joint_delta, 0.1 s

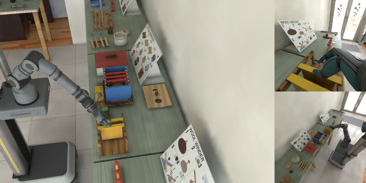R joints 40 36 14 104 58 -25 7, 557 -296 156, 68 0 -73, 0 -100 0, 13, tips 13 21 104, 13 58 106, 6 36 62. Torso joints 585. Base. Camera 552 -1316 1350, 12 72 -69, 99 -16 0

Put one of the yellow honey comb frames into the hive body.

R506518506497467490525503t500498501i500502500m500500499 B500500500
